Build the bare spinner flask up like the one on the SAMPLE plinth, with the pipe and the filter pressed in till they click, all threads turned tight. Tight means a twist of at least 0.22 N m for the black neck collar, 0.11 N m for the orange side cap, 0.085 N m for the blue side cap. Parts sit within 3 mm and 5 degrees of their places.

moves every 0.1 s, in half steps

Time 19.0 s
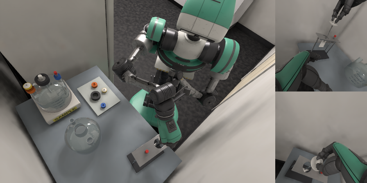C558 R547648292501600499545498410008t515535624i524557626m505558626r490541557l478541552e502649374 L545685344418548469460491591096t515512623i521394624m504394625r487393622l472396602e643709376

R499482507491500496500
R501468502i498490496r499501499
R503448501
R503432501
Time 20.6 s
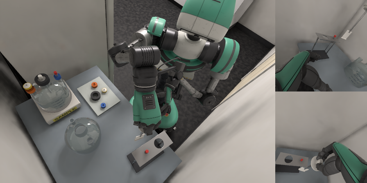C558 R518617295501600494517494402008t515535624i525556626m505558626r490542556l478542550e496628380 L545685344418548469460491591096t515512623i521394624m504394625r487393622l472396602e643709376

R368506517501524502500
R367504520501524502500
R367502523498524501500
R368500525498524501500
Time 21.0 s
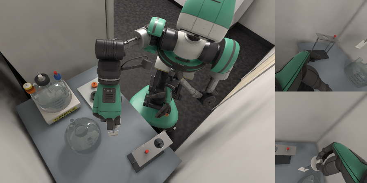C558 R491618299500600494500494400008t515535624i525556626m505558626r490542556l478542550e488629386 L545685344418548469460491591096t515512623i521394624m504394625r487393622l472396602e643709376

R369500526501524502500
R370500525501528502500
R379508525500536500500
R393516525498540501500
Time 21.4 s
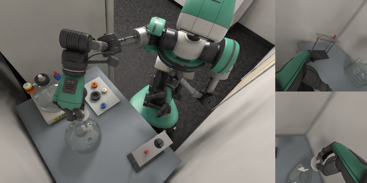C558 R465619304499600495480495402008t515535624i525556626m505558626r490542556l478542550e483628391 L545685344418548469460491591096t515512623i521394624m504394625r487393622l472396602e643709376

R433514516499528503500
R473506505
hold
Ri497490496r500501500
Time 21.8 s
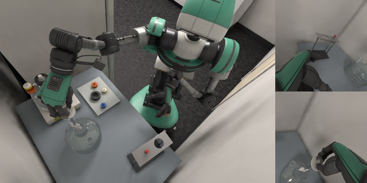C558 R455621306498600495468494405008t515535624i525556626m505558626r490542556l478542550e482628393 L545685344418548469460491591096t515512623i521394624m504394625r487393622l472396602e643709376

R503498501500500500500
hold
R502502504
R507508505501500502500
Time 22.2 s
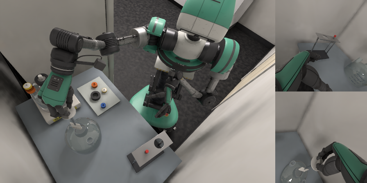C558 R456621306498600495468494405008t515535624i524557626m505558626r490543556l478542550e481629394 L545685344418548469460491591096t515512623i521394624m504394625r487393622l472396602e643709376

R508522507502500504500e485520515
R507540505e479528520
R502566504
R500590500
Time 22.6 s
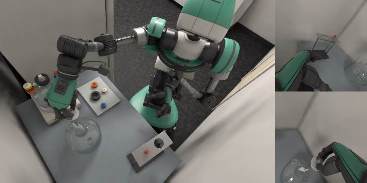C558 R457629307496600495468494405008t515535624i524557626m505558626r490543556l478542550e478635397 L545685344418548469460491591096t515512623i521394624m504394625r487393622l472396602e643710376

R500606500
R500610500
R501610502
R501610502
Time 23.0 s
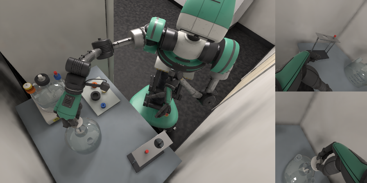C558 R457652307496600495468494405008t515535624i524557626m505558626r490543556l478542550e473648405 L545685344418548469460491591096t515512623i521394624m504394625r487393622l472396602e643710376

R501586502
R500542500
R500508500
hold
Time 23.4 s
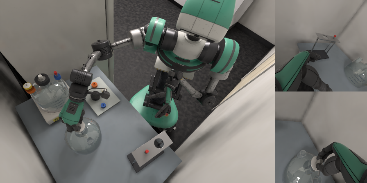C558 R457663307496600495468494405008t515535624i524557626m505558626r490543556l478542550e472653408 L545685344418548469460491591096t515512623i521394624m504394625r487393622l472396602e643710376

hold
hold
R498512501e497498506
R496526500
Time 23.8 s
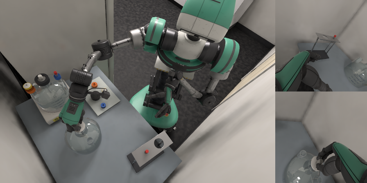C558 R457664307496600495468494405008t515535624i524557626m505558626r490543556l478542550e472653409 L545685344418548469460491591096t515512623i521394624m504394625r487393622l472396602e643710376

R496534500
R498532501
R500518500
R501506502
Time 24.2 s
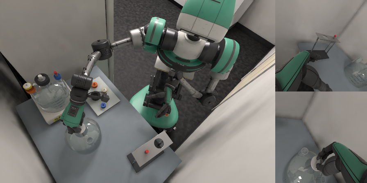C558 R456670307496600495468494405008t515535624i524556626m505558626r490543556l478542550e471654411 L545685344418548469460491591096t515512623i521394624m504394625r487393622l472396602e643710376

hold
Rt503517494i497489495
hold
R500500500e505514493
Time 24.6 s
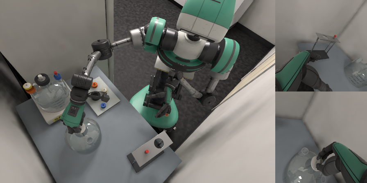C558 R456670307496600495468494405008t515535624i523557625m505558626r490543556l478542550e471654411 L545685344418548469460491591096t515512623i521394624m504394625r487393622l472396602e643710376

Re512528484
Re516538480
Re520538478
Re523538476
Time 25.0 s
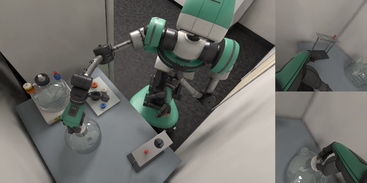C558 R456670307496600495468494405008t515534624i523557625m505557626r490543556l478542550e474661407 L545685344418548469460491591096t515512623i521394624m504394625r487393622l472396602e643710376

R502498499e527536474
R500500500500500500500e521528480
Re512516489
hold
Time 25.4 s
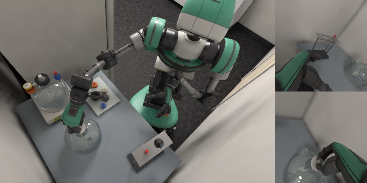C558 R456670307497600495468494405008t515534624i523557625m505557626r490543556l478542550e478666403 L545685344418548469460491591096t515512623i521394624m504394625r487393622l472396602e643709376

hold
hold
Rt501512496i499492497m500494497
Rt500503499i500498499m500498499
Rt500499500i500501500m500501500
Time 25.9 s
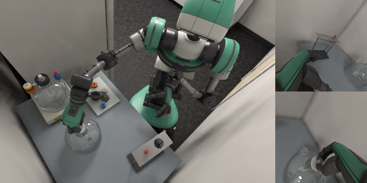C558 R456670307496600495468495405009t515534624i524557625m505558626r490543556l478542550e478666403 L545685344418548469460491591096t515512623i521394624m504394625r487393622l472396602e643709376

R500496500t500499500i499502500m500501500
R500478500t500498500i499502500m500502500
R504456503500498500500t500498500i500502500m500502500
R518432520502488499500t500494500i500507500m500508500r500499502l500499501
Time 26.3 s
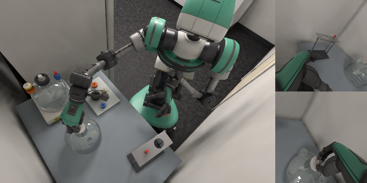C558 R456666307497600495468495405014t515531624i523560625m505560626r490543556l478542550e478665402 L545685344418548469460491591096t515512623i521394624m504394625r487393622l472396602e643709376

R535430543504478498500t500489500i500512500m500512500r500497503l500499503
R546470571504476498500t500489500i500513500m501513499r500498506l501498506
R549528589503480496500r500500505l500499504
R543570600504486498500r500500504
